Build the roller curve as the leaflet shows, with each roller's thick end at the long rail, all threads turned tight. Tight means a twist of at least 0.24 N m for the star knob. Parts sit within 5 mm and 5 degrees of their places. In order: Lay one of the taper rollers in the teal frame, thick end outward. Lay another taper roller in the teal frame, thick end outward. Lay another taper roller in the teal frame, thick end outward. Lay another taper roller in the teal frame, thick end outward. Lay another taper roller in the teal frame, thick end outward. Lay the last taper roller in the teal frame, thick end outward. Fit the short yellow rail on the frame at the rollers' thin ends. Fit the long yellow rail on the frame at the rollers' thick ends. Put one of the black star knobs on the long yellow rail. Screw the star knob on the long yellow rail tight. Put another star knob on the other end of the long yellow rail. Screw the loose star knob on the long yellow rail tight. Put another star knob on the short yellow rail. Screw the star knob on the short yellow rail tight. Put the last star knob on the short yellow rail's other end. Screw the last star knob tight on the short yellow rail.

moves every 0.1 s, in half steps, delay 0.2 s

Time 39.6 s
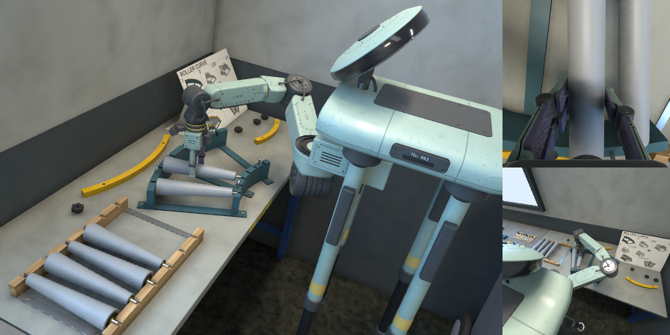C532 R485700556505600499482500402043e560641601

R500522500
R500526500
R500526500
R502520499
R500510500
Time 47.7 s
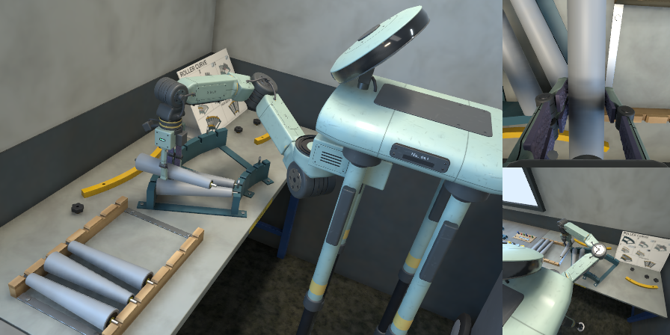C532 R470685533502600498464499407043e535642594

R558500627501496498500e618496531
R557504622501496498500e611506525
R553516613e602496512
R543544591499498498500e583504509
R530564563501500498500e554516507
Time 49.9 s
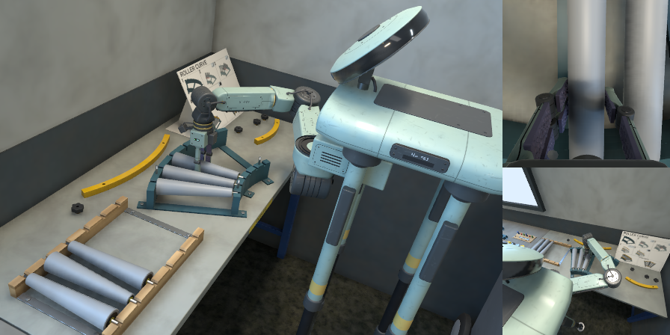C532 R489708573505600498466500406043e571652605

R500498500
hold
R500500500500500500510
R500500500500500500508
hold
hold
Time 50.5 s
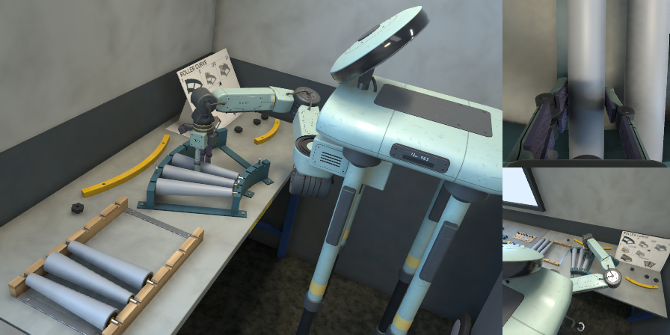C532 R489709573505600498466500406047e571652605

hold
hold
R500482500
R501460498500500500504
R499430496
R495414488
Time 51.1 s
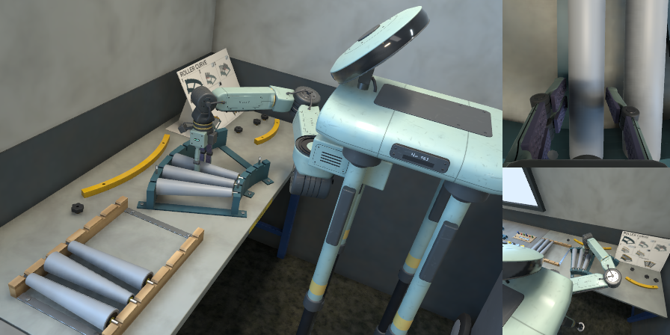C532 R489703573505600498466500406053e571651604

R486428463
R473452432
R463480402500502500500
R456494384
R453500372499502502500
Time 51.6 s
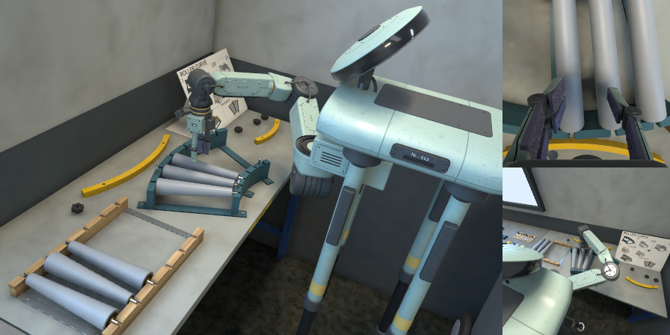C532 R483690557504600498465500406056e562641601

R453500372499502502500e396478464
R453500372499502502500e386506463
R452500368499502502500e380514455
R452502370499504502500e385502443
R453500372e395490431
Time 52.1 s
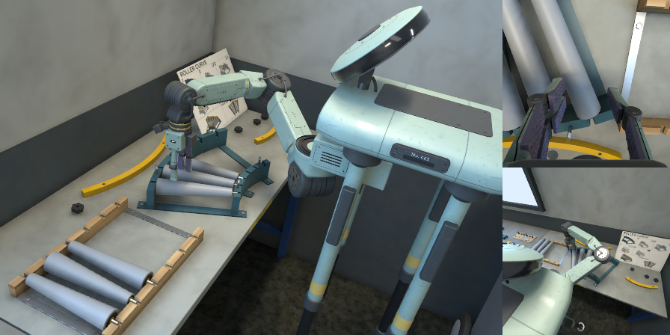C532 R471690524504600499464500407056e533638591

R453500374499502504500e392514426
R451500372499502504500e395518416
R453500374e410504408
R454500370501502502500e419492398
R452500370501502504500e427494392
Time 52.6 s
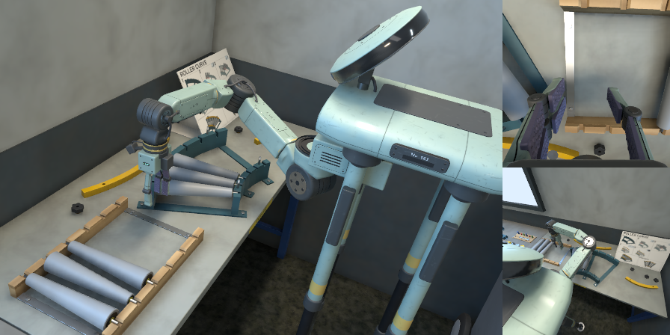C532 R460690495503600499462500408056e507638571

R453500374
R453502379499502504500
R457506388
R465526411499502502500
R475546441499502502500
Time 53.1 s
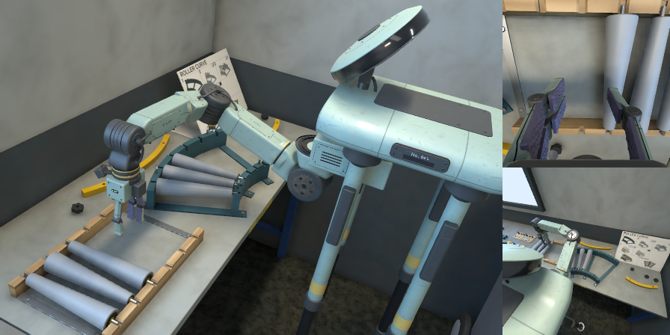C532 R448690463501600500461501408056e491638542

R487552473
R493542494
R498524501
hold
hold
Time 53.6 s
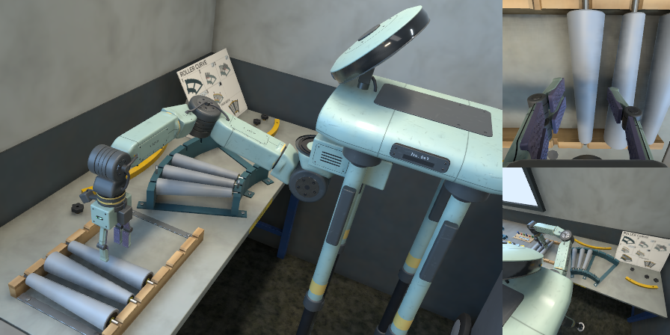C532 R445701455500600500460500408056e487643535

hold
hold
R500508500
R500518500
R499534502
R499546502
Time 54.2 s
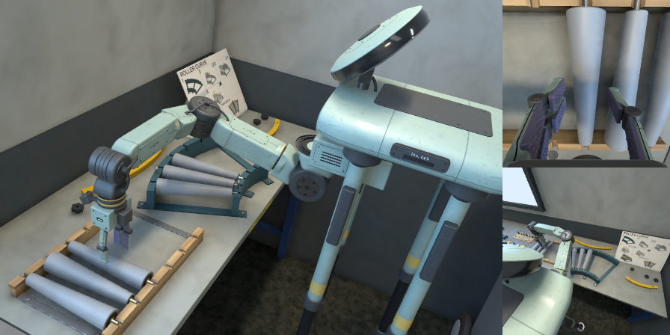C532 R445702455500600500460500408056e487644535

R499552502
R500552500
R500540500
R500526500
R500512500
